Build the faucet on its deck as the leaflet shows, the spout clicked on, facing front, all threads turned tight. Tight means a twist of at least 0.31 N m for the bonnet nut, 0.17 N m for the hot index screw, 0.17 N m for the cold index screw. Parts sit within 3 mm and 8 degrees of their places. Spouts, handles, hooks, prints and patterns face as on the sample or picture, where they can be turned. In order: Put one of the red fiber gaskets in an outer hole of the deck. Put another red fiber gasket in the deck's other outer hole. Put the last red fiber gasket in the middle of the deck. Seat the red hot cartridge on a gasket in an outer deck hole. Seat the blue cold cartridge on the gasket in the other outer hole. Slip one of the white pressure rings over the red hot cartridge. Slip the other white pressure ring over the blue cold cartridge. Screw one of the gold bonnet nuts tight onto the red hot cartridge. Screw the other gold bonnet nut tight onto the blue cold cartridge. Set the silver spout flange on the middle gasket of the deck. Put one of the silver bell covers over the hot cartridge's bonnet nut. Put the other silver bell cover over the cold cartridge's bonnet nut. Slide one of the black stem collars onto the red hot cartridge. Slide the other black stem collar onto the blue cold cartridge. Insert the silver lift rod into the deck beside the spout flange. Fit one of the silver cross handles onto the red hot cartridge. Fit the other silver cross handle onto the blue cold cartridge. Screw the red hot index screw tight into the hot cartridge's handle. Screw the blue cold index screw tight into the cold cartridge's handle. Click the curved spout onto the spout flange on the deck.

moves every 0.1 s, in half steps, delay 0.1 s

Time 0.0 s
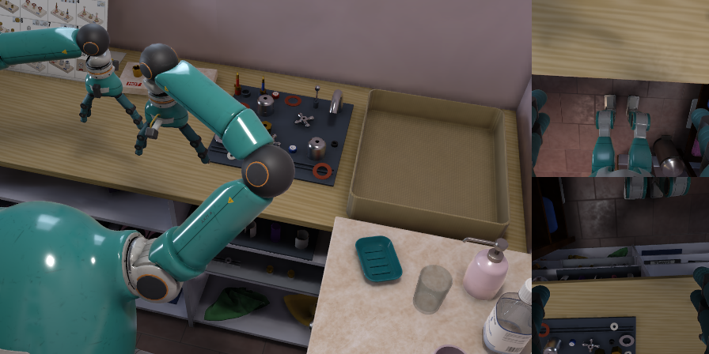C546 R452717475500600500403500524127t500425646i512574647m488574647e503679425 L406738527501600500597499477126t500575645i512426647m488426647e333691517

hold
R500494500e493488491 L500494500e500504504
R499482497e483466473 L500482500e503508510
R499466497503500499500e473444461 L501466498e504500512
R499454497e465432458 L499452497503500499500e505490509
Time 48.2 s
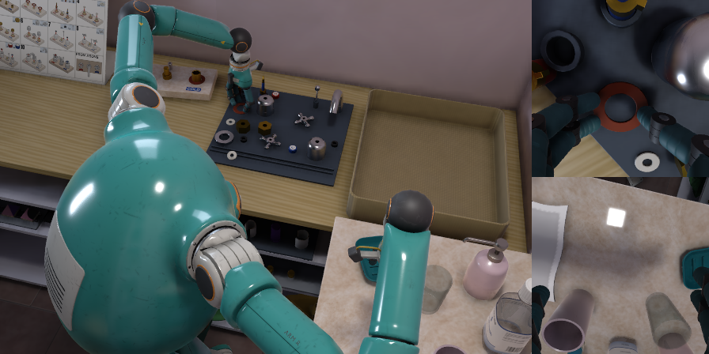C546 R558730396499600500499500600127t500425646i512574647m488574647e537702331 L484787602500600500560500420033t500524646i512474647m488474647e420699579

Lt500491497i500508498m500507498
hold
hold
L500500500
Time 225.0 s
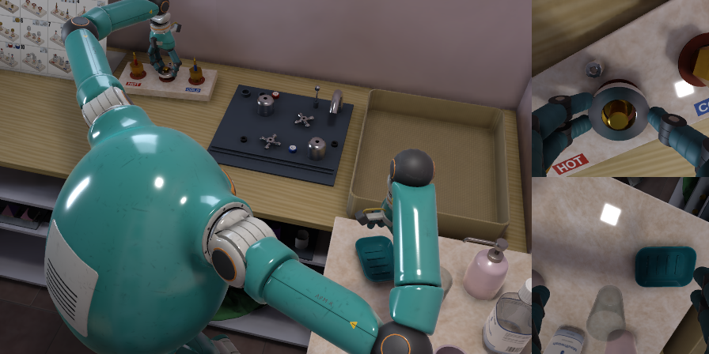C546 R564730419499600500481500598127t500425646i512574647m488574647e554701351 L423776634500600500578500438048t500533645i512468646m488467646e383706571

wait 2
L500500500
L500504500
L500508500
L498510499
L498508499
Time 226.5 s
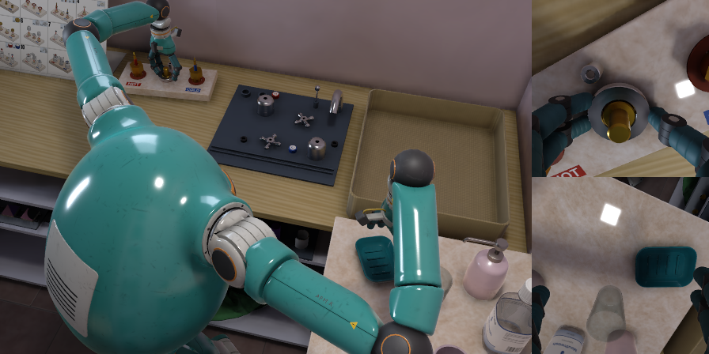C546 R564730419499600500481500598127t500425646i512574647m488574647e554702352 L423780633500600500578500438048t500533645i512468646m488467646e384708572

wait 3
Li500510498
Lt500494499i500505499m500505499
Lt500501500i500499500m500499500
Lt500502500i500498500m500498500
Lt500503500i500497500m500497500
Lt500503500i500496500m500496500
Lt500503500
Li500497500m500498500
hold
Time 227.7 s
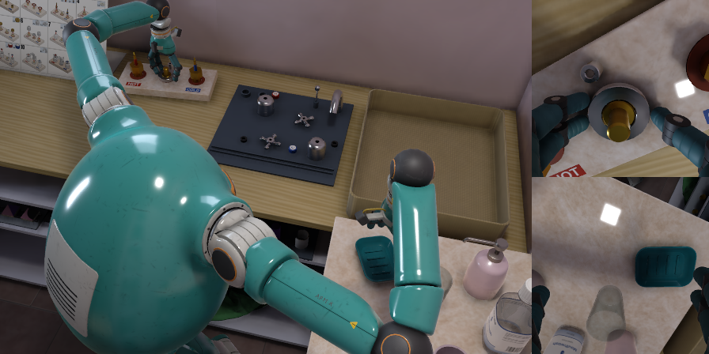C546 R564730419499600500481500598127t500425646i512574647m488574647e554702352 L423780634500600500578500438059t500538645i512463646m488462646e384708572

Lt500501500
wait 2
L500476500
L503448499t500502500i500498500m500498500
L515422495
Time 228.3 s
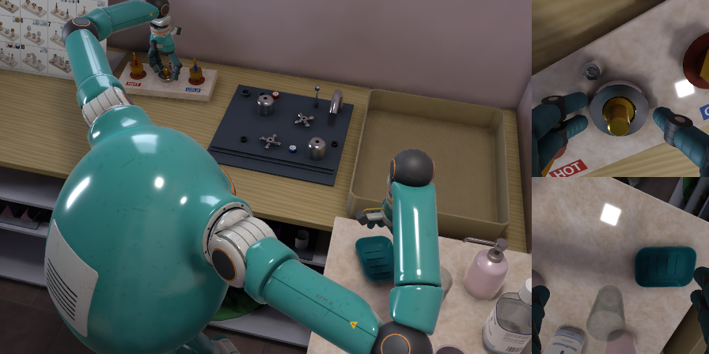C546 R564730419499600500481500598127t500425646i512574647m488574647e554702352 L423775633500600500578500438060t500539645i512462646m488462646e383705571

L531410487
L557414476500502500500
L581428466
L599450458
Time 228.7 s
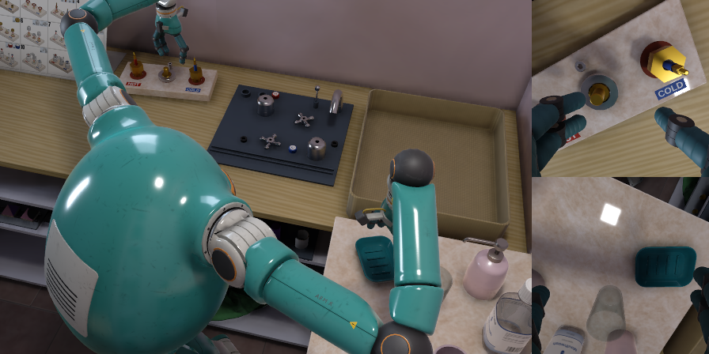C546 R563730419499600500481500598127t500425646i512574647m488574647e554701352 L435757628500600501578500437063t500540645i512461646m488461646e386700572

L608466453500502500500
L613482451
L613490451498502499500
L613496451
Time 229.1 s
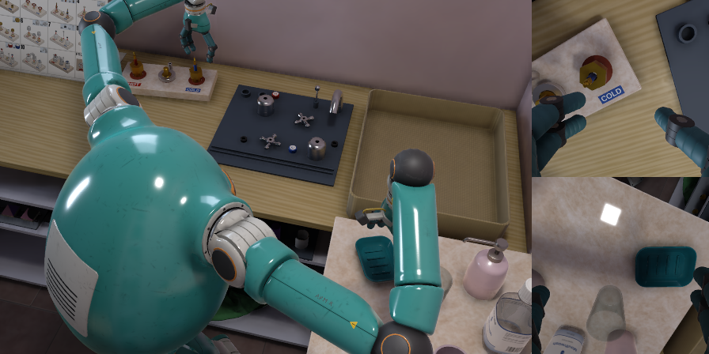C546 R563730419499600500481500598127t500425646i512574647m488574647e554701352 L459752618500600500577500436063t500540645i512461646m488461646e398706577

L615498452500502500500
L615502452
L613508451500502500500
L608520453
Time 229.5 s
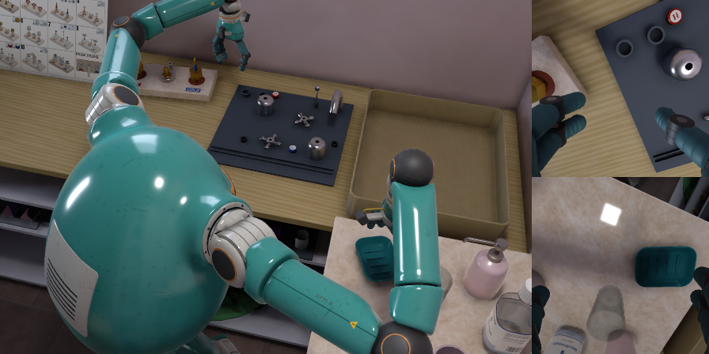C546 R564730419499600500481500598127t500425646i512574647m488574647e554701352 L484753608500600500576500436063t500540645i512461646m488461646e417712579

L603534456500502500500
L583556465
L560570475
L531568487501502498500
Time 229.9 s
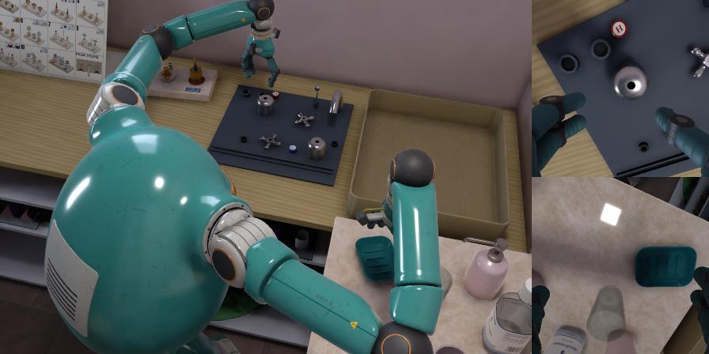C546 R564730419499600500481500598127t500425646i512574647m488574647e554701352 L502764600499600500576500435063t500540645i512461646m488461646e433718578

L511552494
L501528498
hold
hold
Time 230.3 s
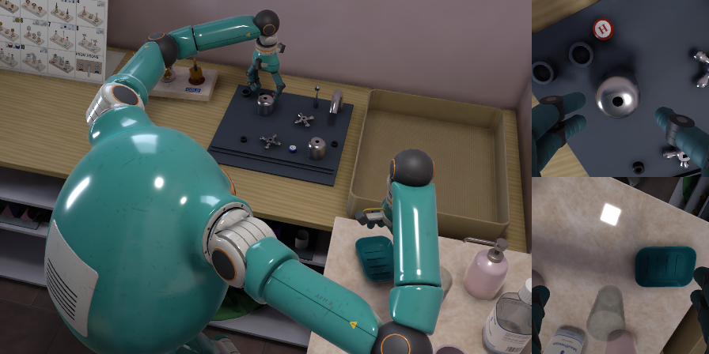C546 R564730419499600500481500598127t500425646i512574647m488574647e554702352 L503771599500600500575500434063t500540645i512461646m488461646e433721577

hold
L499514502
L498528504497500501500
L499538502
L500540500
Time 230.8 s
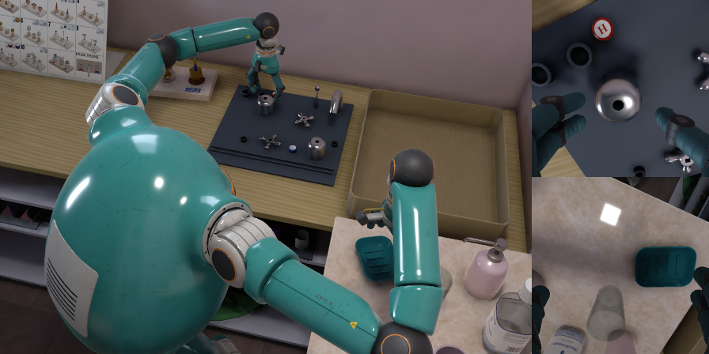C546 R563730419499600500481500598127t500425646i512574647m488574647e554702352 L503775600500600499575500434063t500540645i512461646m488461646e433723577

L500536500
L500528500
L500516500
hold
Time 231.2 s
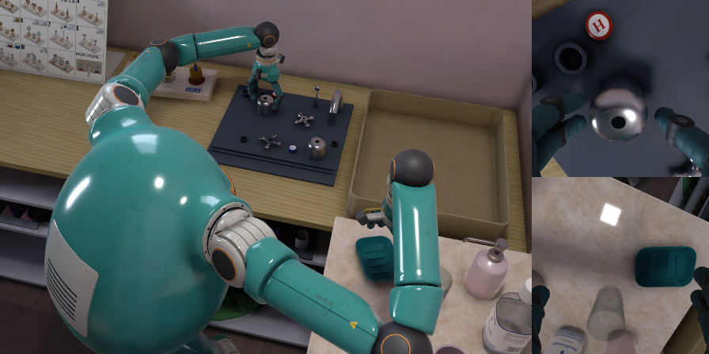C546 R564730419499600500481500598127t500425646i512574647m488574647e554702352 L503782600500600499575500434063t500540645i512461646m488461646e433726576

hold
Lt500496500i500504500m500504500
Lt500495500i500505500m500505500
Lt500495500
Lt500495500i500505500m500505500
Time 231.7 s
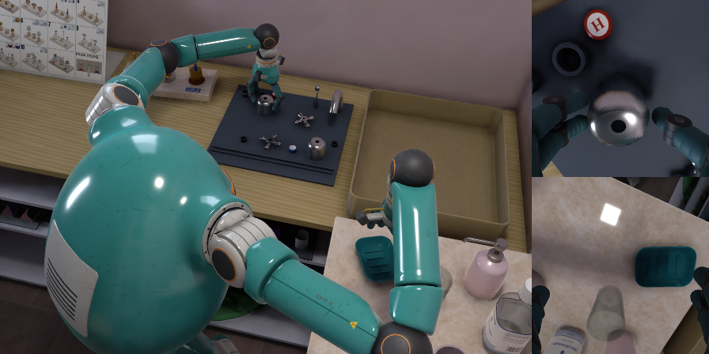C546 R564730419499600500481500598127t500425646i512574647m488574647e554702352 L503782600500600499575500434055t500536645i512465646m488465646e433726576

Lt500495500i500505500m500504500
Lt500495500i500505500m500504500
Lt500499500i500500501m500500501
Lt500494499i500504500m500504500
Lt500488497i500509498m500509498
Lt500483496i500514497m500513497
Li500513497
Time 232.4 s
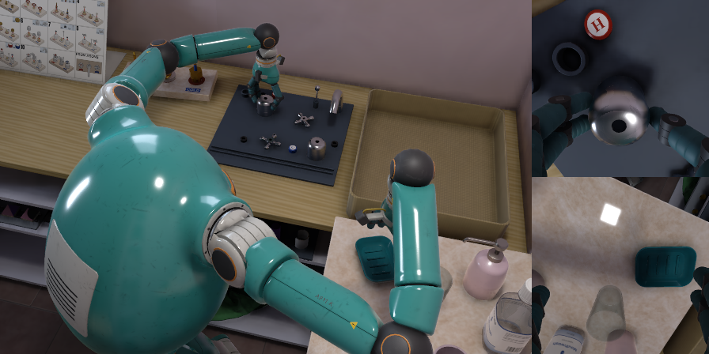C546 R564730419499600500481500598127t500425646i512574647m488574647e554702352 L503782600500600499575500434047t500532645i512468647m488468646e433726576

Lt500483496i500514497m500513498
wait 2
L499476502
L497450501
L490422504
L477406508
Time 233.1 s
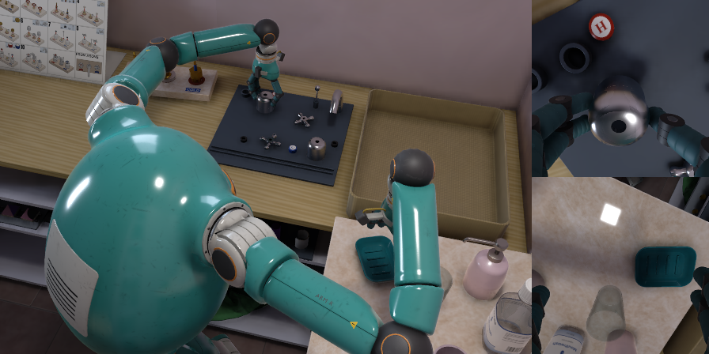C546 R564730419499600500481500598127t500425646i512574647m488574647e554702352 L503775600500600499575500434046t500531645i512468647m488468647e432722577

L457400515500498500500
L437406522
L419420529500498500500e430444508
L408436534e423446503
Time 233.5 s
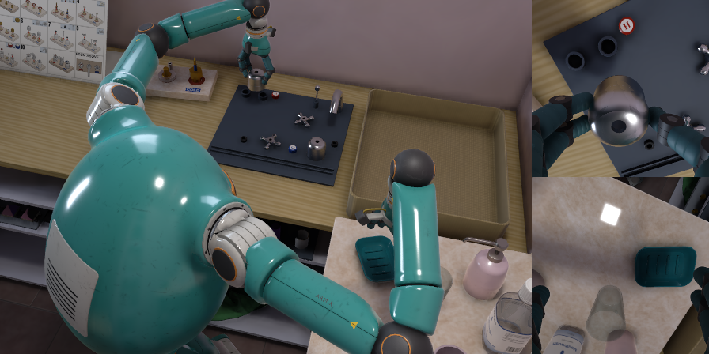C546 R564730419499600500481500598127t500425646i512574647m488574647e554702352 L492755604500600500576500435046t500531645i512468647m488468647e421711579

L399452536500498500500e419458497
L393464538e417466492
L391476540499498502500
L389484539
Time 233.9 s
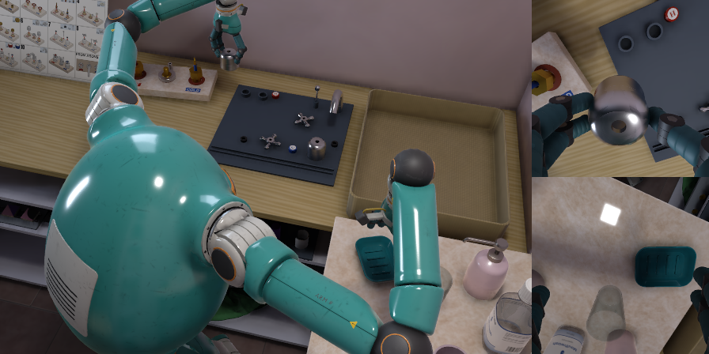C546 R563731419499600500481500598127t500425646i512574647m488574647e554701351 L470745612500600500577500436046t500531645i512468647m488468647e403702578

L388490541500498500500
L388496541500496500500
L386498540
L386500540500498500500
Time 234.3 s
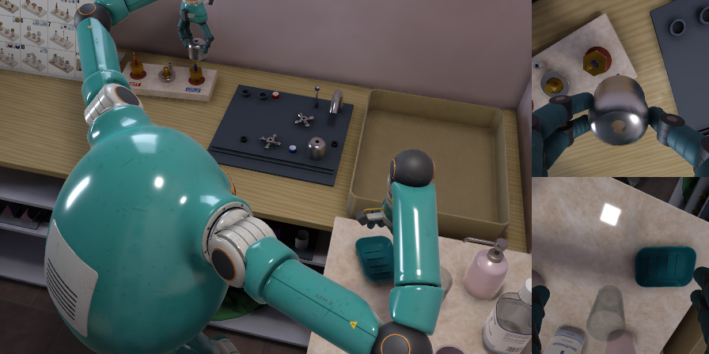C546 R563730419499600500481500598127t500425646i512574647m488574647e554701351 L445743620500600500578500438046t500531645i512468647m488468647e387695572

L386500540500498500500
L388500541
L388500541500498500500
L389504539
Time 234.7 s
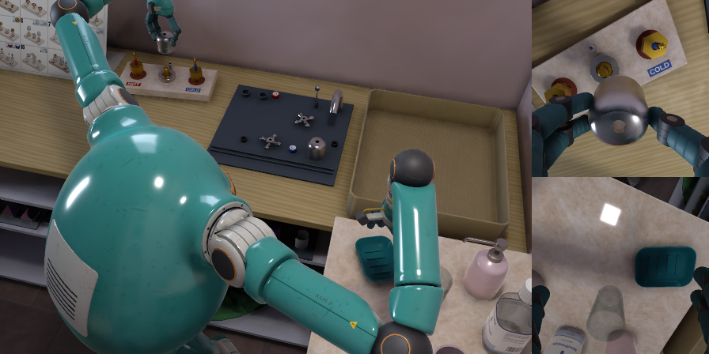C546 R563730419499600500481499598127t500425646i512574647m488574647e554701351 L421743629500600500579499438046t500531645i512468647m488468647e379688566

L399512536501498503500
L414522530501498503500
L445532518500498500500
L473536508500498500500
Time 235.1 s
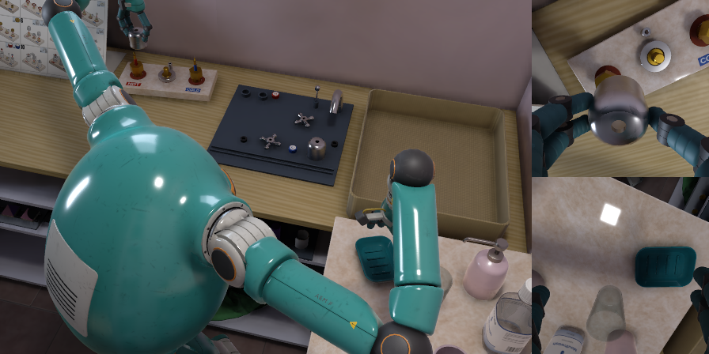C546 R563730419499600500481500598127t500425646i512574647m488574647e554701351 L400746636500600500580500439046t500531645i512468647m488468647e378687565

L492524503
hold
hold
hold
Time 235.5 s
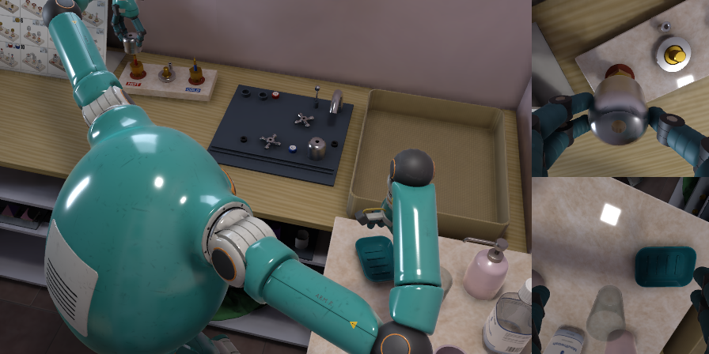C546 R564730419499600500481500598127t500425646i512574647m488574647e554701351 L398750637500600500580500440046t500531645i512468647m488468647e378688566

L502514496
L503530497
L501538498
L501538498
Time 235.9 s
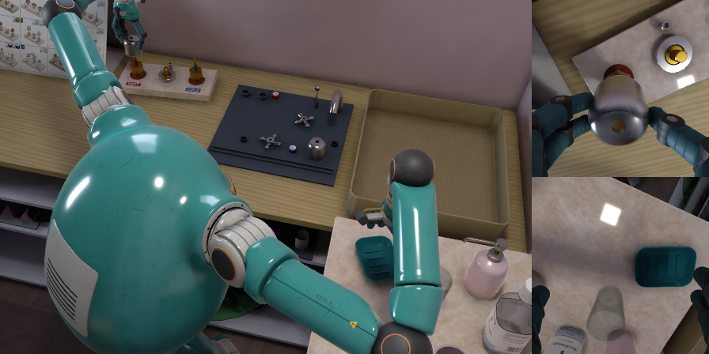C546 R564730419499600500481500598127t500425646i512574647m488574647e554701351 L399753636500600500580500440046t500531645i512468647m488468647e378689566

L501538498m500514497
L500538500
L500534500
L500530500
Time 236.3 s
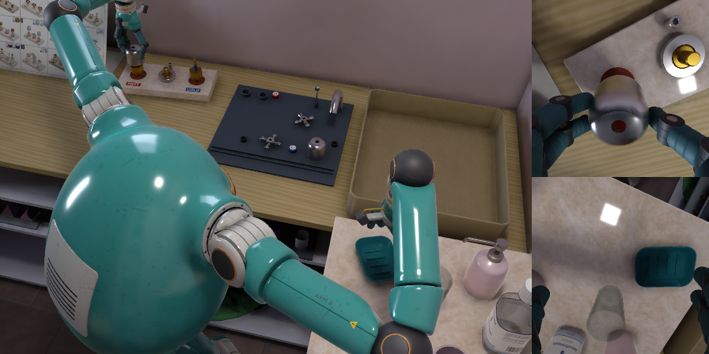C546 R564730419499600500481500598127t500425646i512574647m488574647e554701351 L399763636500600500580500440046t500531645i512468647m488468647e378692566

L500516500
L500504500
hold
hold
L500500500
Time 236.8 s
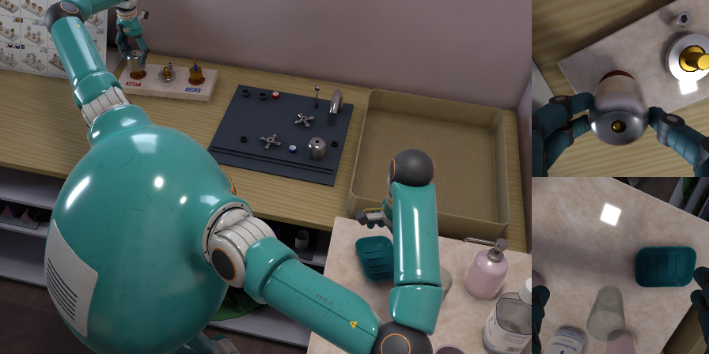C546 R564730419499600500481500598127t500425646i512574647m488574647e554701351 L399766636500600500580500440046t500531645i512468647m488468647e378693567

L500506500
L500510500
L500510500
L500510500
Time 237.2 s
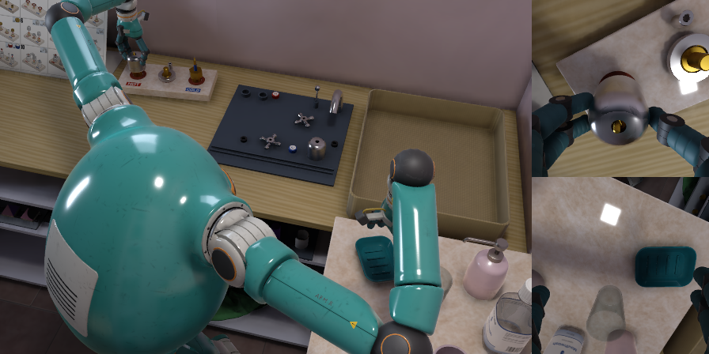C546 R564730419499600500481500598127t500425646i512574647m488574647e554701351 L399768636500600500580500440046t500531645i512468647m488468647e378693567

L500510500
L500510500
L500510500
L500510500
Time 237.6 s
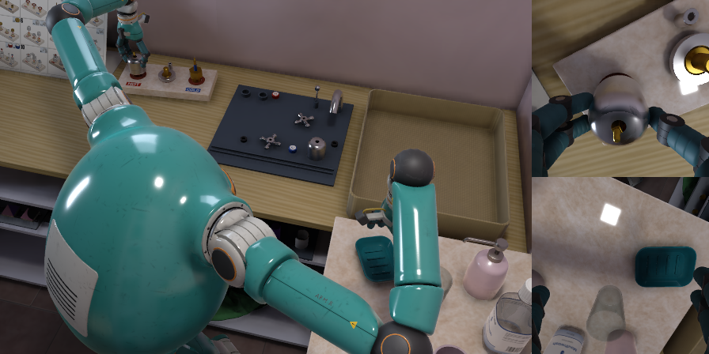C546 R564730419499600500481500598127t500425646i512574647m488574647e554701351 L399770636500600500580500440046t500531645i512468647m488468647e378694567

L500510500
L500510500
L500510500
L500510500
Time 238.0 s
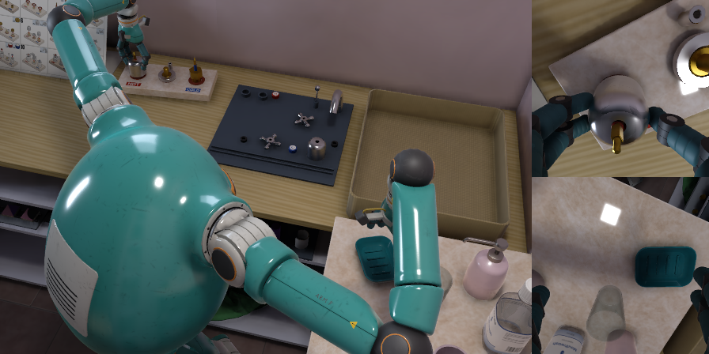C546 R564730419499600500481500598127t500425646i512574647m488574647e554701351 L399773636500600500580500440046t500531645i512468647m488468647e378696568

L500510500
L500510500
L501510498
L500500500
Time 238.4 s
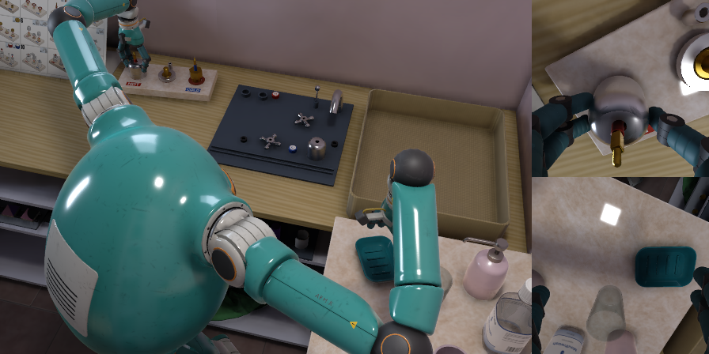C546 R564730419499600500481500598127t500425646i512574647m488574647e554701351 L399775637500600500580500440046t500531645i512468647m488468646e378696568

hold
L500500500
hold
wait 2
Lt500485496i500513497m500513497
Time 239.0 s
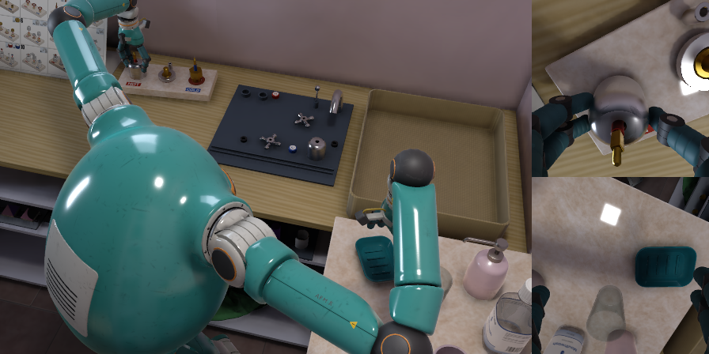C546 R564730419499600500481500598127t500425646i512574647m488574647e554701351 L399774636500600500580500440049t500533646i512467647m488467647e378696568

Lt500493499i500506499m500506499
Lt500501500i500499500m500499500
Lt500502500i500498500m500498500
Lt500502500i500497500m500497500
Lt500503500i500496500m500496500
Lt500503500
Lt500503500i500498500m500498500
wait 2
L500496500
L500476500
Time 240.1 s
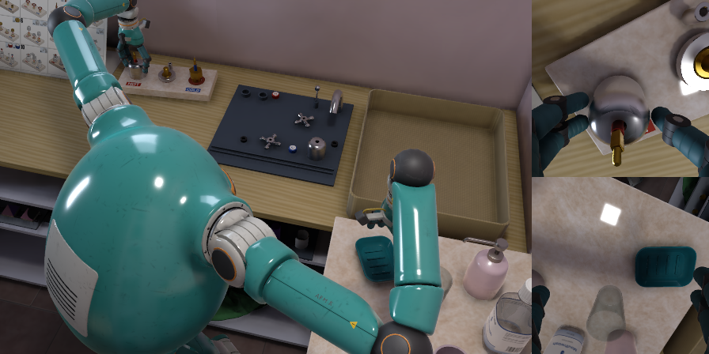C546 R564730419499600500481500598127t500425646i512574647m488574647e554701351 L399774636500600500580500440057t500537645i512464647m488463646e378696568

L503450499
L510422496
L523408486t500503500i500497500m500497500
L550416468500502500500
